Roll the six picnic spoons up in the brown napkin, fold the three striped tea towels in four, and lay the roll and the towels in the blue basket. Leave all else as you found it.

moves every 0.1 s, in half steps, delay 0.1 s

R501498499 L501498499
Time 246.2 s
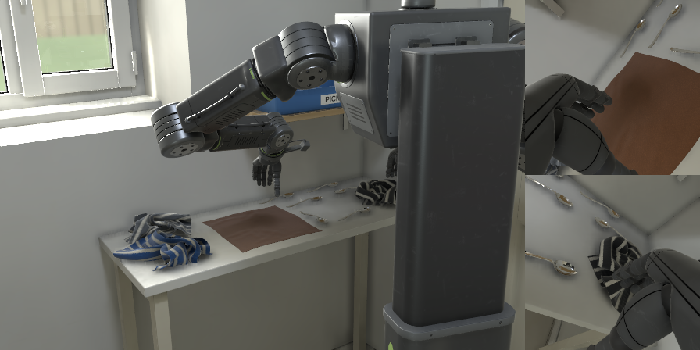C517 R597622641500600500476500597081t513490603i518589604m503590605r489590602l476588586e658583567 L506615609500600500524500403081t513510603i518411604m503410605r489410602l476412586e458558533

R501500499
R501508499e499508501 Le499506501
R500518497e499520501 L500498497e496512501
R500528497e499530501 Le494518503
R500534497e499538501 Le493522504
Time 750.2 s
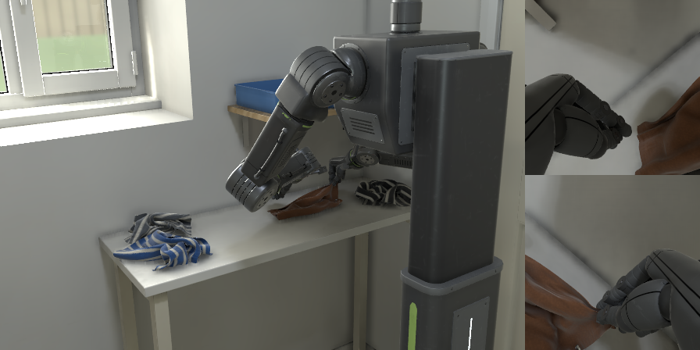C517 R556635680482594529450466580000t513536605i518543606m503540606r489538602l476540592e644601617 L512637656487596525551528419000t512457601i521458606m503459605r490457602l477455591e494597557

L489516532481502485500t497515503i501492500m499492501r500494500l500494500
L489518529482500487500t499505500i499497499m500497500r500498500l500498500
L491520525485500490500t501508500i499494500m501492500r500492500l500493500
L492522524486500491500t501501500i498498500m501498500r500498500l500498500
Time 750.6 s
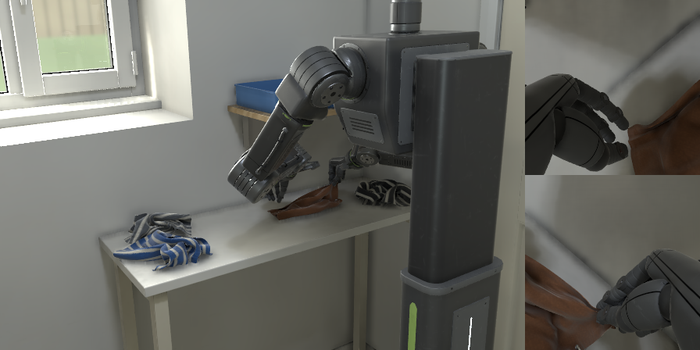C517 R556635680482594529450466580000t513536605i518543606m503540606r489538602l476540592e644601617 L511640661495599514552514416009t509472604i521450606m502451606r489451602l477449592e495594564

L492522521486500491500t502506500i499494500m501494500r500494500l500494500
L495522518486500491500t501502500i499498499m500498499r500498500l500497500
L497522514489500491500t501507500i499493500m500492500r500493500l500492500
L497520508492500494500t501505500i498495500m500494500
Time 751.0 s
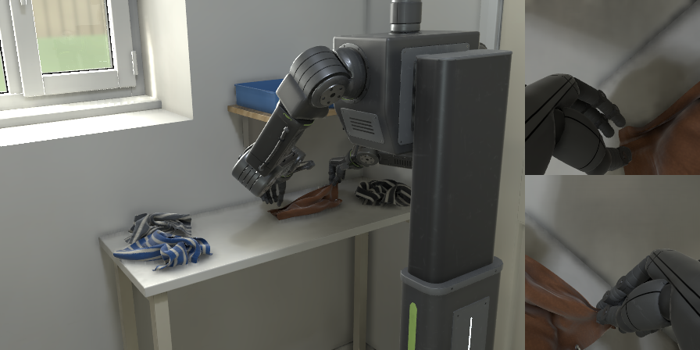C517 R556635680482594529450466580000t513536605i518543606m503540606r489538602l476540592e644601617 L510645665501600505553504415019t511477604i520445605m503446605r489445602l477443592e497592570

L498520504
L499520501r500498500
L500520500499500499500t501500500i499500500
L500518500
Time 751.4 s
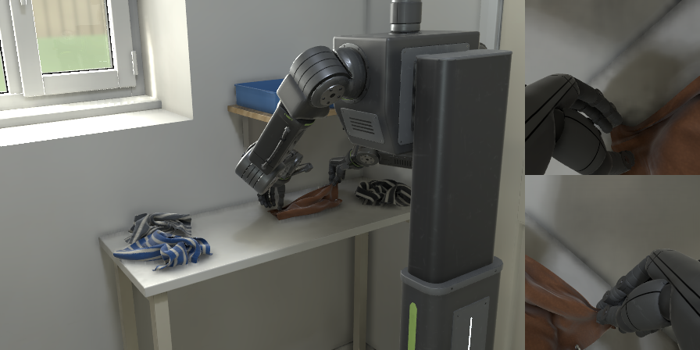C517 R556635680482594529450466580000t513536605i518543606m503540606r489538602l476540592e644601617 L509648666503600503553501415028t512481604i518440605m503440605r489440602l477438592e499592573

hold
hold
hold
hold
L500500497
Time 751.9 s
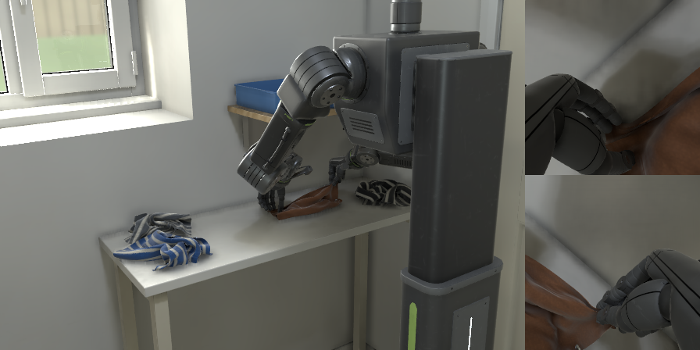C517 R556635680482594529450466580000t513536605i518543606m503540606r489538602l476540592e644601617 L509650666503600502553500415028t512481604i518441605m503440605r489440602l477438592e500592573

L500504497
L500506497
L500506497
L500508497
hold
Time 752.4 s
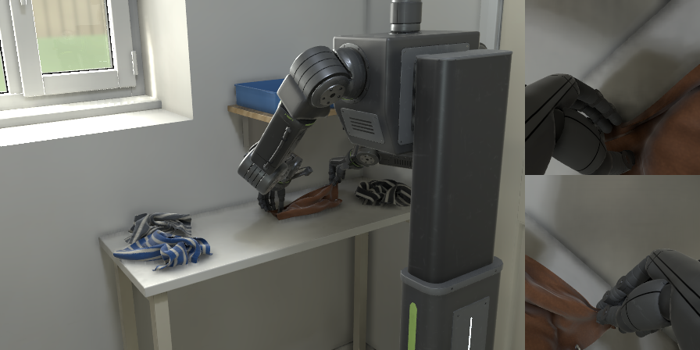C517 R556635680482594529450466580000t513536605i518543606m503540606r489538602l476540592e644601617 L509651666503600502553500415028t512481604i518441605m503440605r489440602l477438592e500592573

hold
L500506497t501500501
hold
hold
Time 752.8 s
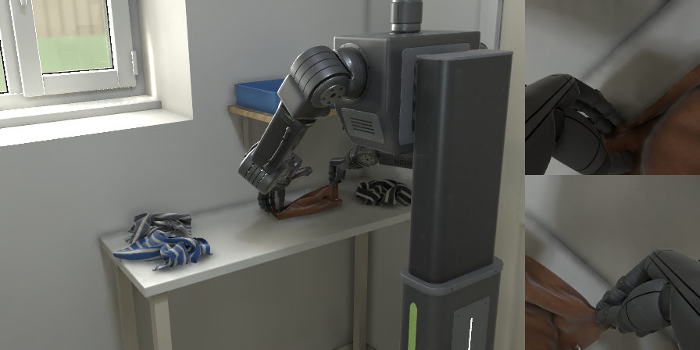C517 R556635680482594529450466580000t513536605i518543606m503540606r489538602l476540592e644601617 L509651666503600502553500415028t512481604i518441605m503440605r489440602l477438592e501592574

Lt501496500i500506500m500505500r500506500l500505500
L500504497t500495500
Li500506500m500505500r500506500l500505500
Lt501495500i500506500m500505500r500506500l500505500
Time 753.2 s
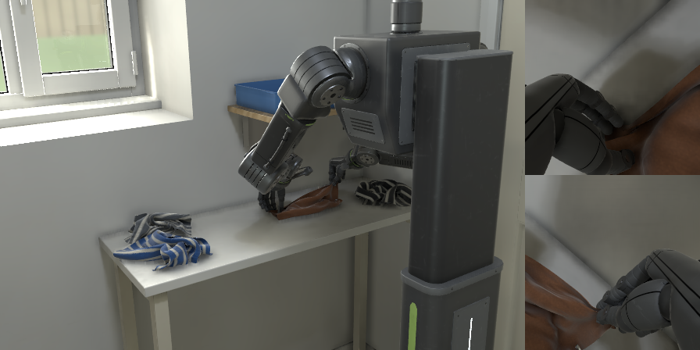C517 R556635680482594529450466580000t513536605i518543606m503540606r489538602l476540592e644601617 L509651666503600502553500415023t512480605i518445606m503444605r489444602l476442592e501592574

Lt501495500i500506500m500505500r500506500l500505500
Lt501494500i500506500m500505500r500506500l500505500
Lt500494500i500506500m500505500r500506500l501505500
L499506499t500493500i500506500m500505500r500506500l501505500
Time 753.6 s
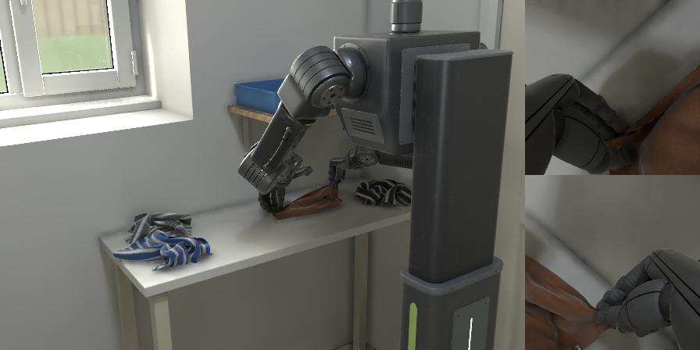C517 R556635680482594529450466580000t513536605i518543606m503540606r489538602l476540592e644601617 L510651666503600502553500415013t512476605i518451606m503450605r489451602l476448592e501592574

Lt500492499i500507499m500505500r500506500l500505500
Lt501497499i500507498m500505500r500506500l500505500
L497504497i500506498m500505500r500505499l500505500
Lm500505500l500505500
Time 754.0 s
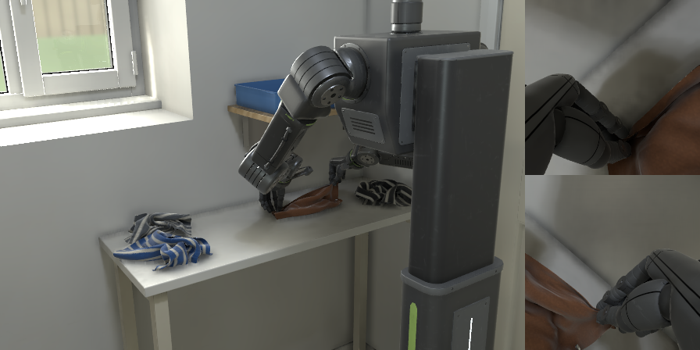C517 R556635680482594529450466580000t513536605i518543606m503540606r489538602l476540592e644601617 L510651666503600502553500415002t512472605i518459605m503455605r489458603l477454592e501592574

Lt500498500i500501500l500505500
L500506497t501483495i499506498m500503498r500501500
Lt503469487i498514494m501506496
L500504497t506461478i497520489m501509494
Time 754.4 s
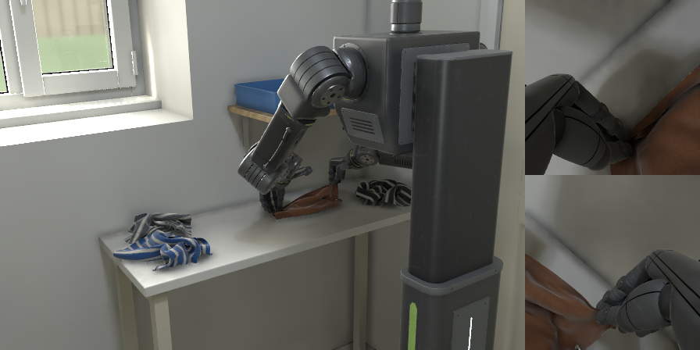C517 R556635680482594529450466580000t513536605i518543606m503540606r489538602l476540592e644601617 L509651666503600502553500415000t512472605i518460605m503460605r489461602l476459592e500592573

Lt506465479
L497504497
L499506496t507467480m501511495
L499506496t507467480i497520488m501511494
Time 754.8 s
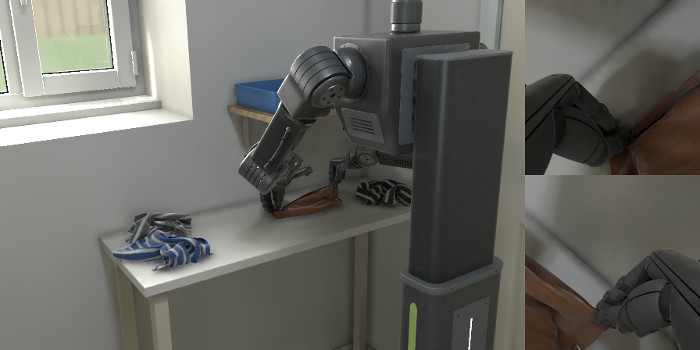C517 R556635680482594529450466580000t513536605i518543606m503540606r489538602l476540592e644601617 L509651667503600502553500415000t511466603i518460605m504459605r489462602l477460592e501592574

hold
Lt507466480m502511494
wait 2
L497494494503500503500
L497488491505500509500
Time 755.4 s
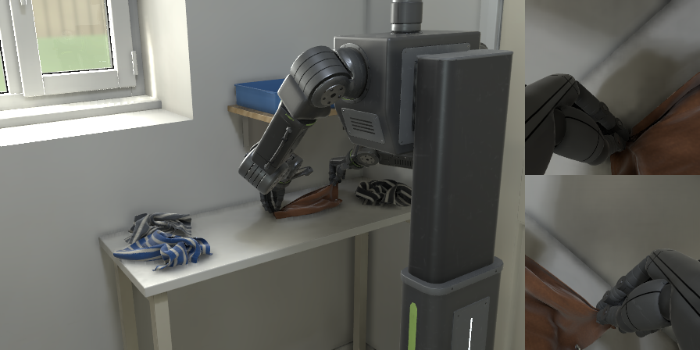C517 R556635680482594529450466580000t513536605i518543606m503540606r489538602l476540592e644601617 L510651666503600502553500415000t511465603i518461604m503459605r489462602l477460592e501592573

L497480489510500510500
L499478487511500512500t506475483i497517490
L502474484511498509500
L505476482511500509500
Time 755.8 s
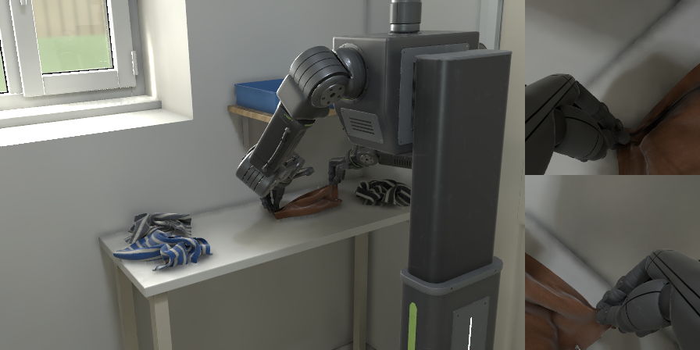C517 R556635681482594529450466580000t513536605i518543606m503540606r489538602l476540592e644601617 L509648665498600507553507415000t511456600i518464603m503460606r489462602l477460592e499593571

L506476483513500507500m502512493
L508478482514500509500
L508478482514500509500t503494498i499504498m501503497r500496500l500496500
L509478480513500507500t503496498i499503498
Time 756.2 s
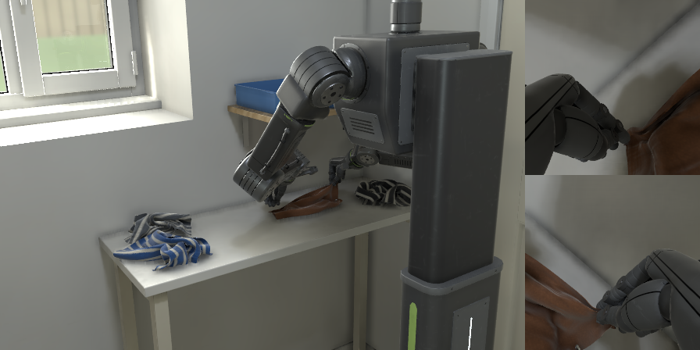C517 R556635680482594529450466580000t513536605i518543606m503540606r489538602l476540592e644601617 L510644663493599514552515416000t511455600i518464603m503460606r489462602l477460592e498595566

L509478480511500506500t503498500i499502499m501502498
L508480479511500506500t503490494i499507497m501506496
L510482479511500506500t501498498i501503499m501504498
L512484478510500505500t500507502i501498501m500502499
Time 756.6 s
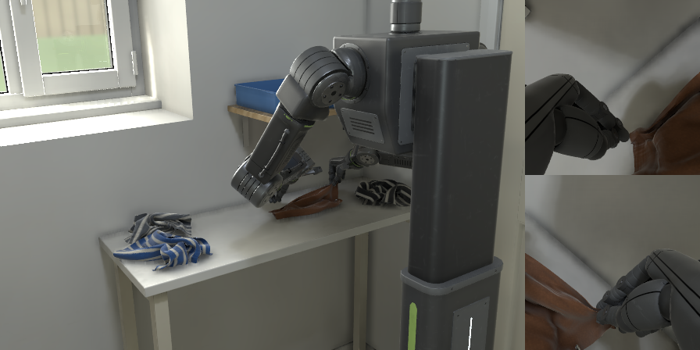C517 R556635680482594529450466580000t513536605i518543606m503540606r489538602l476540592e644601617 L511641660489597521552524418000t511456600i518462604m503458606r489458602l476456592e497596562

L513486476508500506500t499507502
L512486475508500506500t499506501i500498501m500501499e493504484
L512484478508500506500
L512486478507500504500t499505501
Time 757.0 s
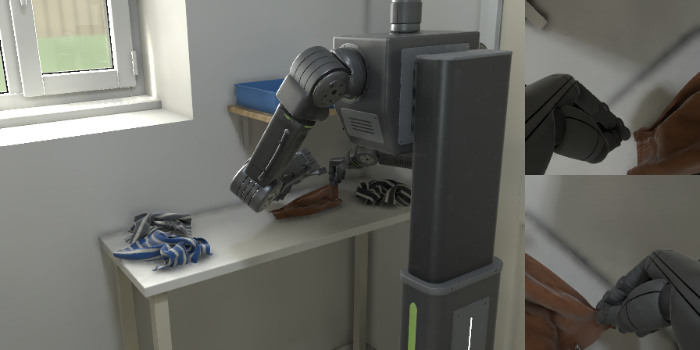C517 R556635680482594529450466580000t513536605i518543606m503540606r489538602l476540592e644601617 L513638657485595526551530419000t511458600i519461605m503459605r489458602l476456592e496598558

L508490485t498505501i501498501
hold
L502498496i502498501
hold
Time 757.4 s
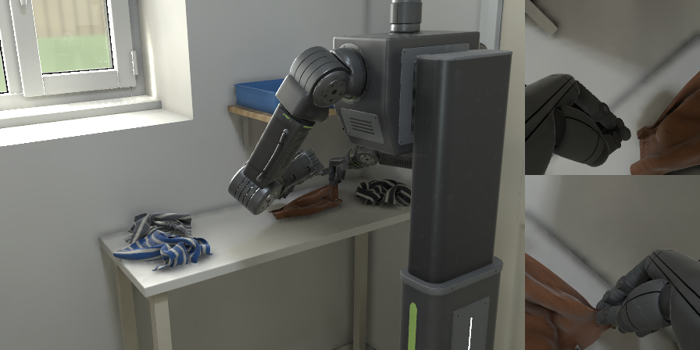C517 R556635680482594529450466580000t513536605i518543606m503540606r489538602l476540592e644601617 L514636654484594529550533420000t512459600i520461605m503459605r489458602l476456592e495598556

Li502497501
R502498496 Lt497505501
R505498490501500501500 Lt497507501i502495501m500499500r500498500l500498500
R510496482503500503500 L497498497501502499500t497510502i502493502m500496500r500496500l500496500
R513496476504500504500 L497498497501504499500t497513503i501489503m500492501r500492500l500492500
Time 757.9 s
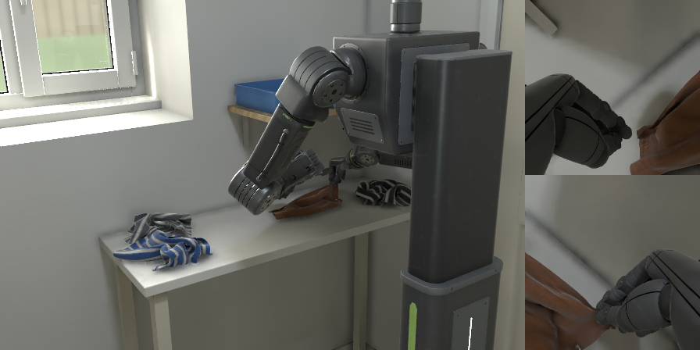C517 R556635680482594529450466580000t513536605i518543606m503540606r489538602l476540592e645601617 L515636654484594529550533420000t512460599i521460605m503459605r489458602l476456592e495598556

R513496473506500503500 L497498497500506497500t497511502i499492502m500492501l500495500
R512496475 L497498497t499508501i499491501m501492500r500493500l501494500
R511496473504500502500 L496498496499504499500t501504501i499496500m500496500r500497500
R513498473506500503500 L496496496499504499500t502504501i499496499m500495500r500495500l500494500
